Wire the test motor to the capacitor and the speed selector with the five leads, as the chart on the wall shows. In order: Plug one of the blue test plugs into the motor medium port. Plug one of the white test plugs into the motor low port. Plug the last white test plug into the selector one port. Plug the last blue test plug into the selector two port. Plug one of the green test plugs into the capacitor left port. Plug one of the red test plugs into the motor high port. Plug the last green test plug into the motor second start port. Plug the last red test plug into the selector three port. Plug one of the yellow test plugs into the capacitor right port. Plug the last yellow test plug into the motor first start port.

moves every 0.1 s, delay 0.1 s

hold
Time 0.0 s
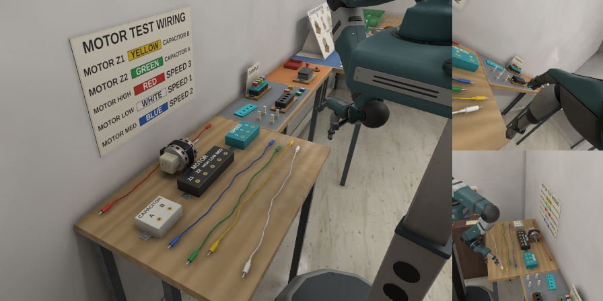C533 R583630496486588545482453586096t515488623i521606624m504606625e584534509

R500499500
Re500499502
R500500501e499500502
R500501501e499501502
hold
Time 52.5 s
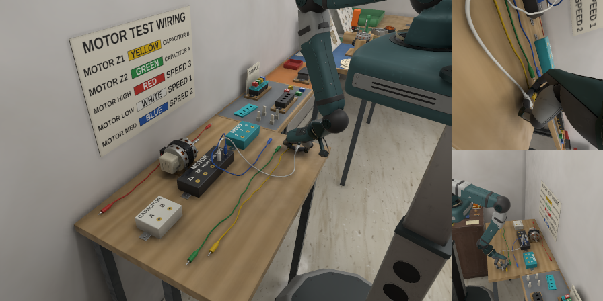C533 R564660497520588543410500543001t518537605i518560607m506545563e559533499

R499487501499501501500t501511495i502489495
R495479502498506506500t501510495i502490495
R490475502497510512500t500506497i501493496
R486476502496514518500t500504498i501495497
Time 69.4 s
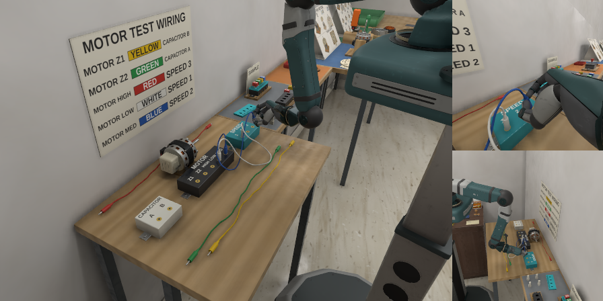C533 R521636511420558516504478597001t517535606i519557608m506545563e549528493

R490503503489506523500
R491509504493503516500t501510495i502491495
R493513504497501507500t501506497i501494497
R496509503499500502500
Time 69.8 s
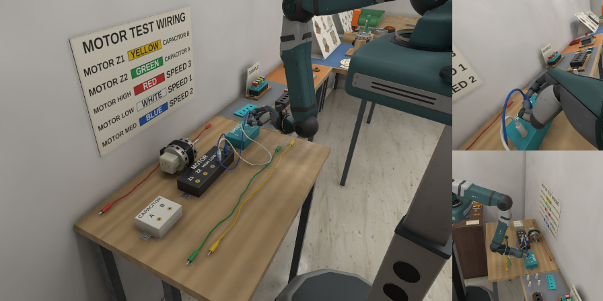C533 R517638512408536516515494599001t517535606i519557608m506545563e549538490

hold
hold
R501500500
hold
hold
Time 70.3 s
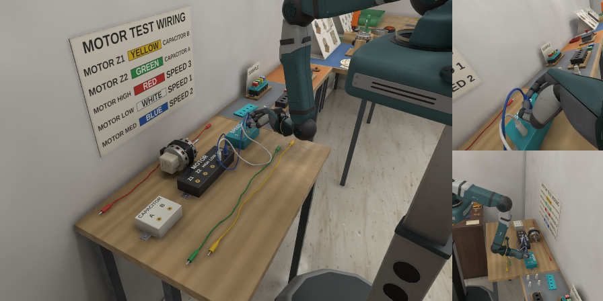C533 R516639513408536516515495599001t518534606i518557608m506545563e549538490

R500501501499500497500
R500502501498499494500
R500502501497499493500
R501503500497499493500
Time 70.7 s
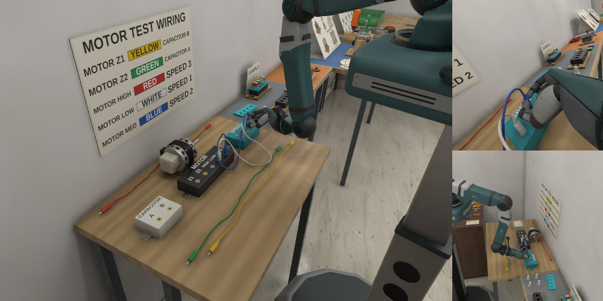C533 R516640513410541514514495599001t518534606i518557608m506545563e549537490

R500503500
R500503500
R500504500
R500504500
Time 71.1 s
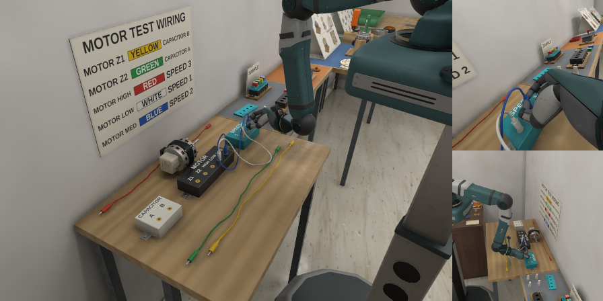C533 R517641513412546513513497599001t518534606i518557608m506545563e548535491

R500504500
R500504500
hold
hold
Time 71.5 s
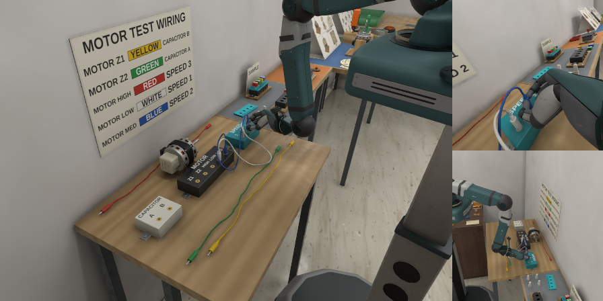C533 R517643513412545513513497599001t518535606i518557608m506545563e549536491

Rt500507497i501493497
Rt500509496i501492496
Rt501511494i502489494
R500501500t501516491i503486491
R501502500t502518490i504484490
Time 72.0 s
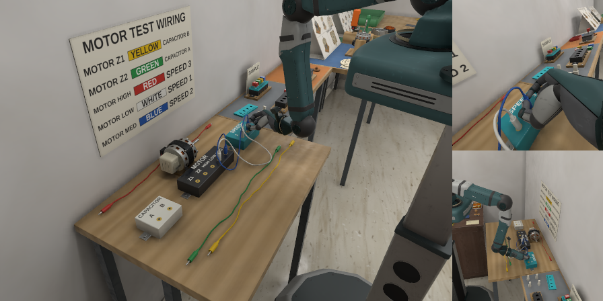C533 R517643513412546513513497599001t518535606i518557608m506545563e549536491

R501503499
R500504499
R500505499i504483489
R500505499
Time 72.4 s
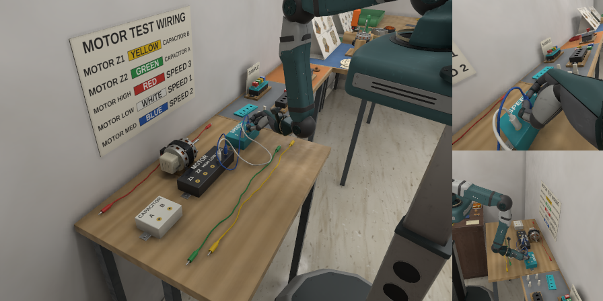C533 R517644513412546513513497599001t518535607i518557608m506545563e549537490

R501504499
R500505499
R500505499
R500505499
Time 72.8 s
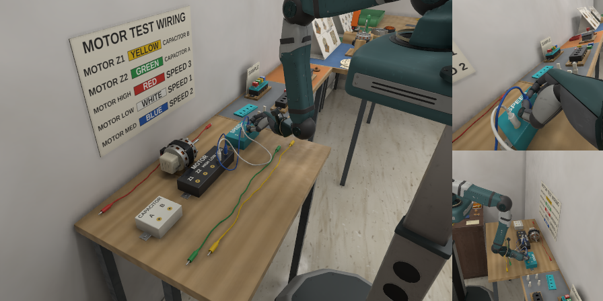C533 R517645513412545513513496599001t519535606i518557608m506545563e549538490

R501506499
R501507499
R501507499
R500507499
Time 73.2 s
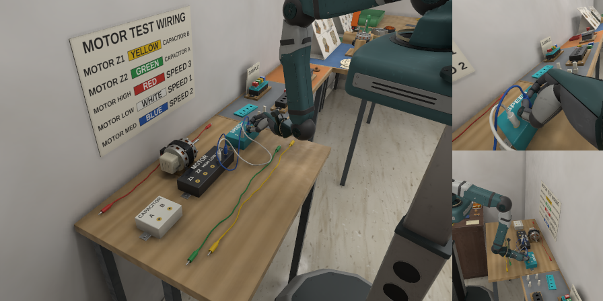C533 R517646513412545513513496599000t520536606i518557608m506545563e549539490

hold
hold
hold
R501501499t499509496i502490495
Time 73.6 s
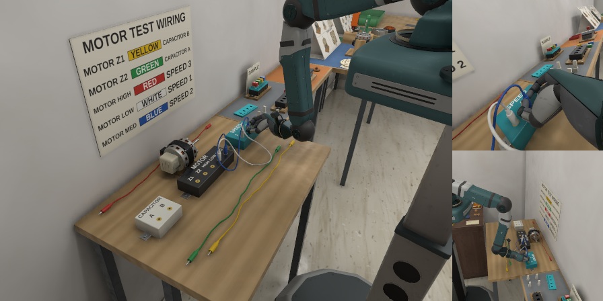C533 R517647513412545513513496599000t520536606i518557608m506545563e549540490

R501500500t501500500i500499500
Rt500497500i500502500
Rt500495500i499504499
Rt500495500i500505499
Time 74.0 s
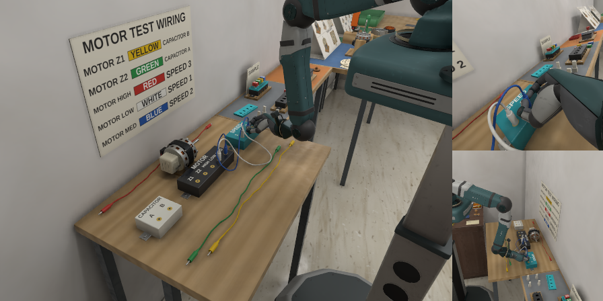C533 R517647512412546513513497599003t521534606i518559609m506545563e549540490

Rt500497500
Rt499499500i500503500m500499505
Rt498500500m500499506
R501499500t497500500m500500506
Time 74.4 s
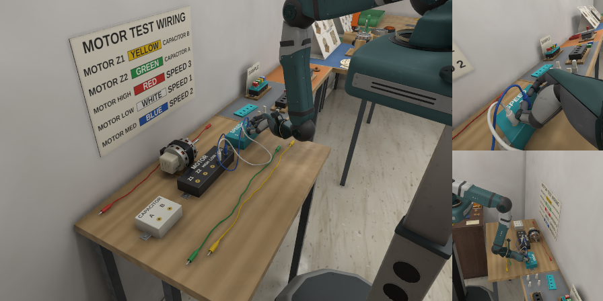C533 R517647513412546513513497599008t520531606i518563608m506544565e549540490

R506493499500501500500m500500506
R513485498500502499500m500500505
R516475497501502498500m500499504
R515470496503500495500m500500502
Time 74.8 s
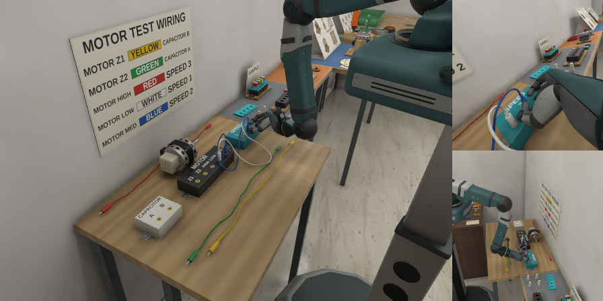C533 R521642512413547515515497599008t518531606i518564608m506544572e550534492

R514478494507496487500
R513490492510492479500m500500501
R512500491511490476500
R511504491511488475500
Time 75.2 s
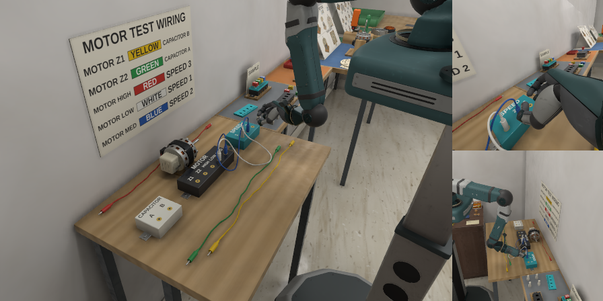C533 R527635509424564515505483598008t518531606i518564608m506543574e551524495

R511505491511487475500
R511506490511487476500
R510506490511486477500
R510505491510485477500
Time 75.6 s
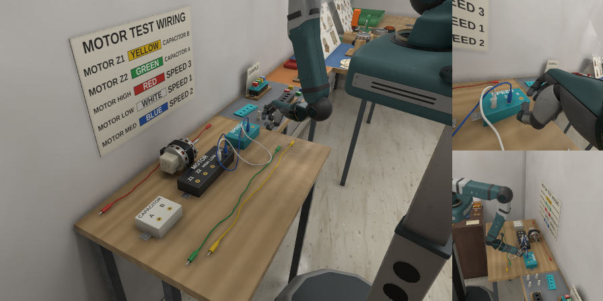C533 R533638506448584516478469593008t518531606i518564608m506543574e551521495

R509506492510484477500
R508508492510484477500
R507509493509483478500
R506509493509482478500
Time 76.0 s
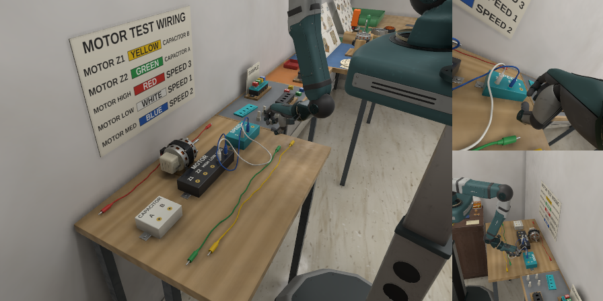C533 R538641503472594520451467581008t518531606i518564608m506543574e551519495

R506510494509482478500
R506512494509481479500
R506512494509481479500
R506512494509480480500
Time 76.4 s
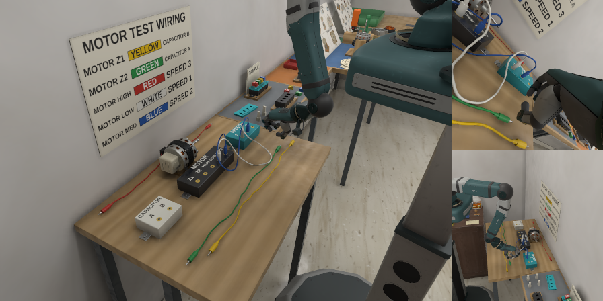C533 R542647500498595532419480556008t518531606i518564608m506543574e549518493

R506513494508480480500
R506512494507481482500
R503507496505488489500
R501502499502495496500
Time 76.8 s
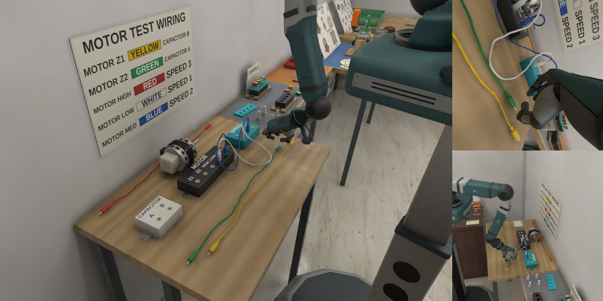C533 R545651498512589545404499529008t518531606i518564608m506543574e547520492

R500500500
R500500500
R500502499
R499511496
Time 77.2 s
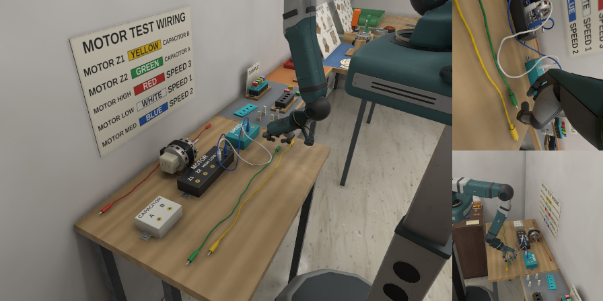C533 R545652498513588546404500527008t518531606i518564608m506543574e547520492

R499521494500499500500
R499521495500499500500
R499515498
R500508499
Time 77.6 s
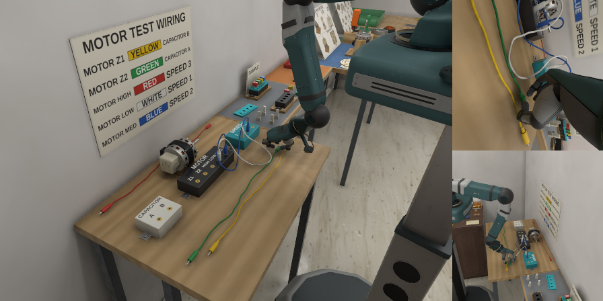C533 R545659497512588545404500526008t518531606i518564608m506543574e547528491

hold
hold
hold
Rt500504501i500496501
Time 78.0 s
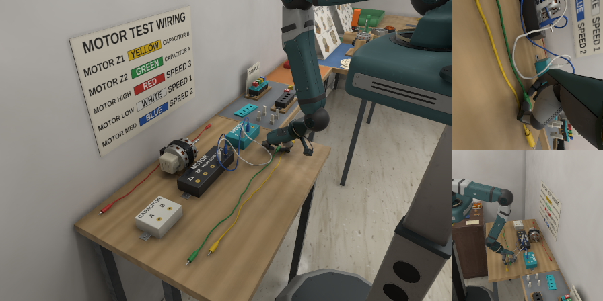C533 R545660497512588545404499526008t517531606i518564607m506543574e547529490

hold
hold
Rt501503500i501495500
hold
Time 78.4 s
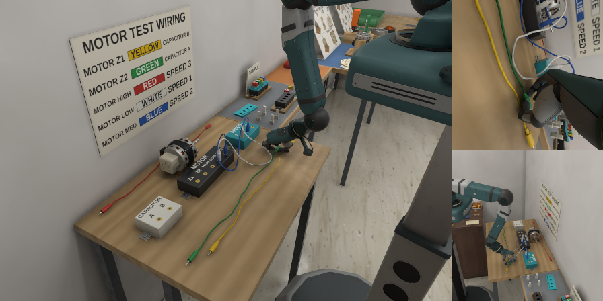C533 R545660496512588545404499526003t517534607i518561608m506543574e547529490

Ri501495501
Rt501499499i500499500
Rt501502498i500496498m500500498
R501503500t501506497i501494497m500500497
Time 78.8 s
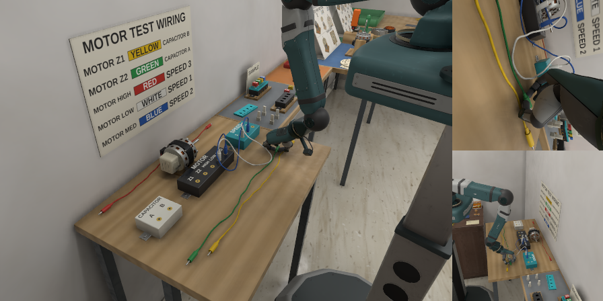C533 R545660496512588545404499526002t517534606i519558607m506543574e547529490

Rt501507497m500500497
R501501500i501493498m500500497
R500496500t502511494i502490495m500500497
R500488499t502512494i502489495m500500497
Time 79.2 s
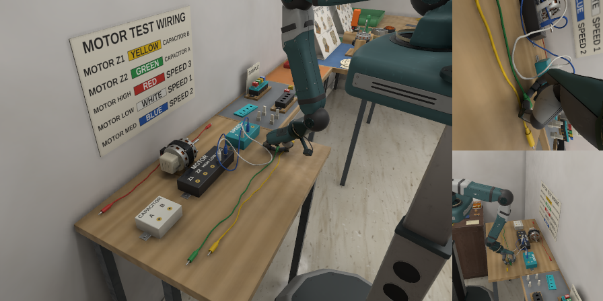C533 R545660496512588545404500526001t517535606i519557607m506543570e547528490

R497479497499501502500t501510495i501491496m500500497
R494472493498502505500t501506498i500495498m500500497
R487468485497503509500m500500497
R481467478494504513500t501507497i501494497m500500497
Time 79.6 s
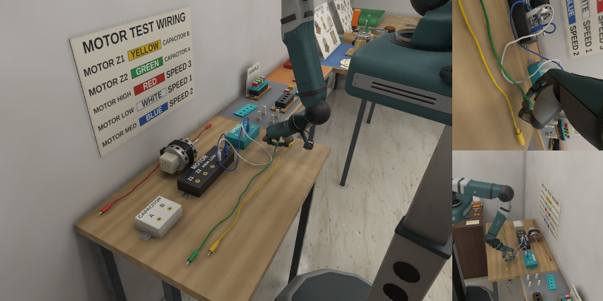C533 R543650494509590543404495528000t517535606i519557608m506543567e543519488

R473471469492504516500t501508496i501493496
R468478461490502518500t501510495i502492495m500501498
R465487455488500518500t501511494i502491494
R464493452487499518500t501512493i502489494
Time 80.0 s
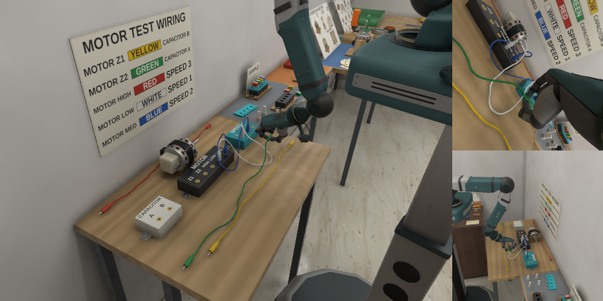C533 R530639479488594531409478534000t517535606i519557607m506544564e533514475

R464496452485498517500t502513493m500501499
R464497451484498516500
R463497451483497516500
R463498452482497515500
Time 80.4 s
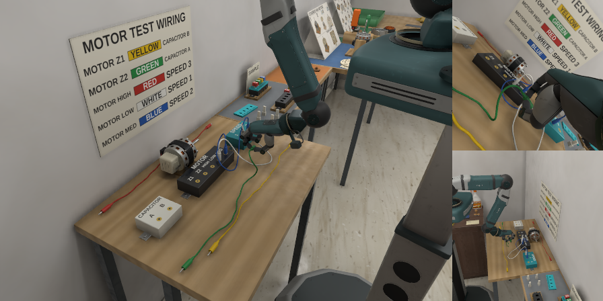C533 R514637458465593509415465539001t517535606i518557608m506545563e524518457

R463498452481497513500
R463498452479497512500
R463498452478498512500
R464498453478498511500
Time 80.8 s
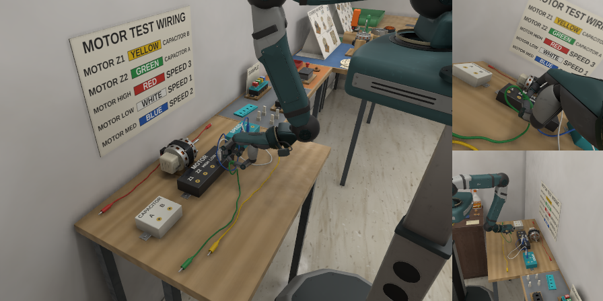C533 R498636437449584481420462547001t517535606i518557608m506545563e520521439

R463498453477498509500
R463498453477498508500
R461498454476498508500
R459498457475499507500
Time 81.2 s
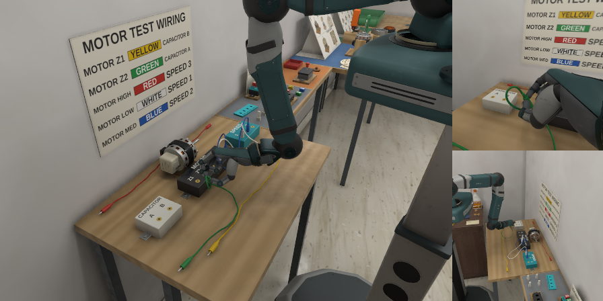C533 R484635418441568457423468555001t517535606i519557608m506545563e519524427

R457499465476500505500
R456499473477501505500
R459503483481502504500
R465509491486502502500
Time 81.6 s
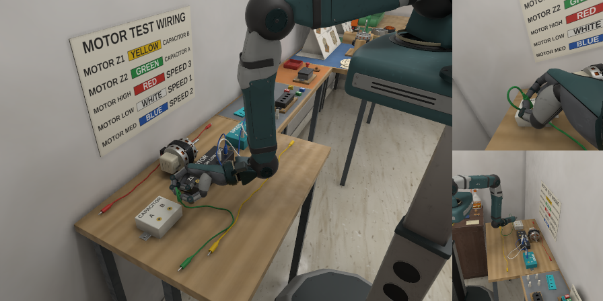C533 R463633400435540435425485565001t517535606i519557608m506545563e521532417

R476514498492502501500
R487516503i503488493
R495512505500501500500
hold
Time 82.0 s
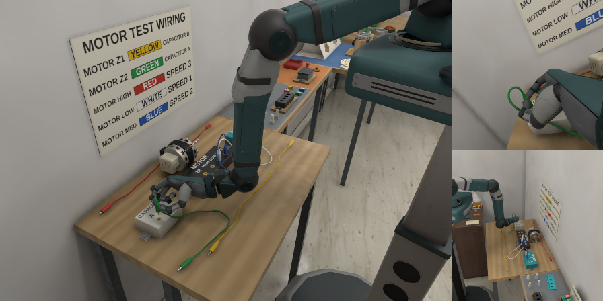C533 R454639398434532432427491567001t518535606i518557608m506545563e523540417

Rt501509496i502492496
Rt500506497i501494497
hold
hold
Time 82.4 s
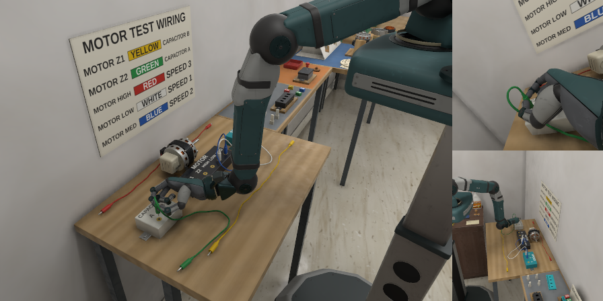C533 R454639399434532433427491568001t517535606i519557608m506545563e523541417

R500500501
hold
R500500501
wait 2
R500499500
Re498499500
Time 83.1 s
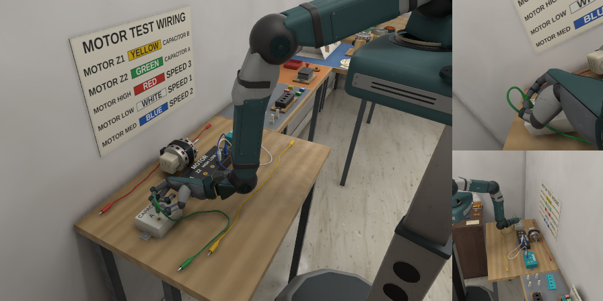C533 R454639399433533433427491568001t517535606i518557608m506545563e523540418

R500499500e497499500
Re497499500
Re497499500
Re496499500
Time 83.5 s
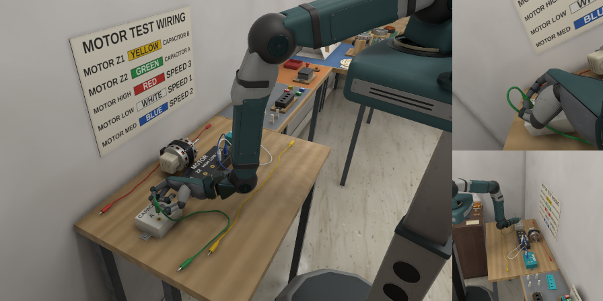C533 R454639399433533433427491568001t517535606i518557608m506545563e521540418

R500500500e497500500
Re498500500
hold
hold
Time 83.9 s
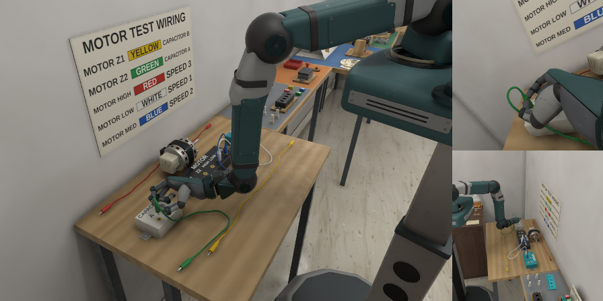C533 R454639399433533433427491568001t517535606i518557608m506545563e521540417

hold
hold
R500503500496501499500
R500506500494501498500
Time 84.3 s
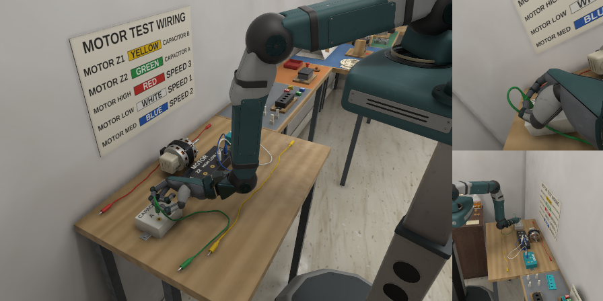C533 R454640399433532432427493568001t517535606i518557608m506545563e521541417

R500506500496501499500
R500505501
R500505501
R500504500
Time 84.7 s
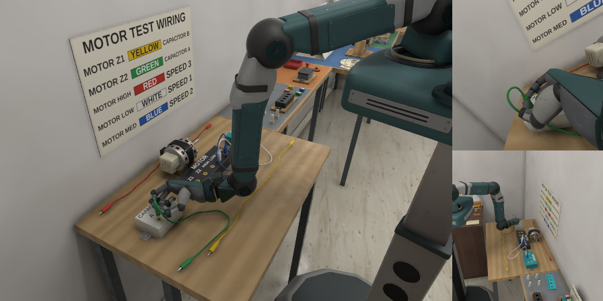C533 R454642399433530432428496569001t517535606i518557608m506545563e521543417

R500504500
R500503500
R501502501
hold
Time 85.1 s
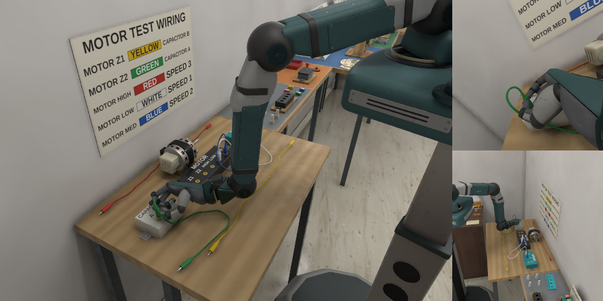C533 R454643399433530432428496569001t517535606i518557608m506545563e522544417

R500501500t501507497
Rt501508496i501493496
Rt501510495i502491495
Rt501513493i502489493
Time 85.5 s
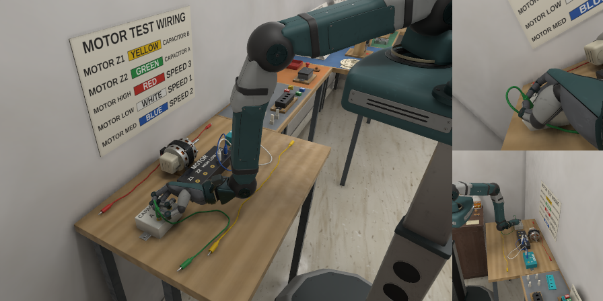C533 R454643399433530432428496569001t517535606i518557608m506545563e522544417

R501501500t502517490i503485490
R501502500t503518490i504484490
R501503500
R501504500t502518489
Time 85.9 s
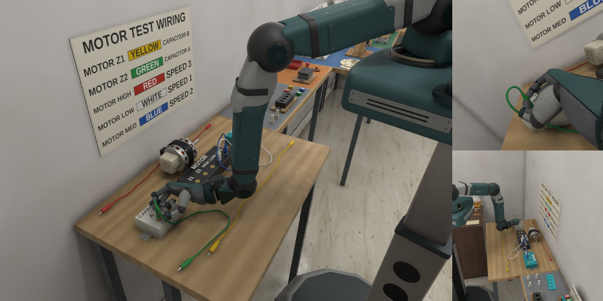C533 R454643399433530432428496569000t518536606i518557608m506545563e522545417

R501505500
R501505500
R501504500
R502505500499500499500
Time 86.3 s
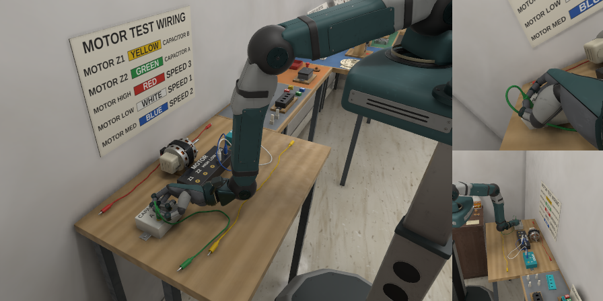C533 R454645399433529432428496569000t518536606i518557608m506545563e522546417

R502506500
R502506500
R502507500
R502507500
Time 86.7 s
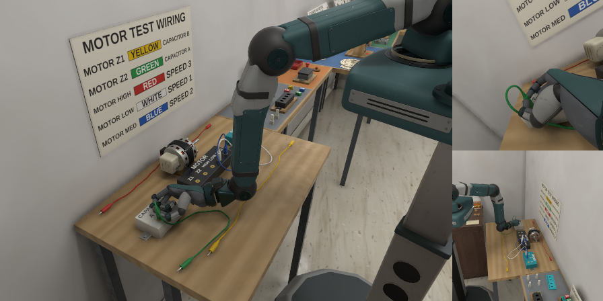C533 R454645399433529432428496569000t519537606i518557608m506545563e522547417

R502508501
R502508501t501516491i504483489
hold
hold
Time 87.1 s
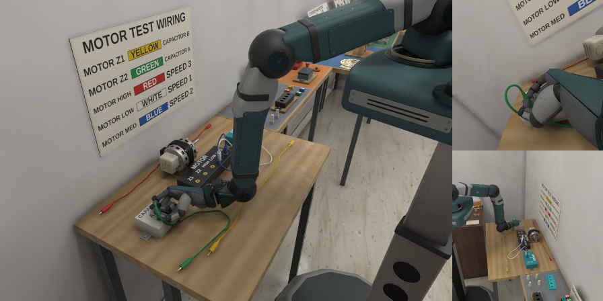C533 R454646399433529432428496569000t519537606i518557608m506545563e522548417

hold
R501503501t500508496i502491495
R501501501t501500500i500499500
Rt500498500i500502500
R501501500500500500500t500496502i499504500
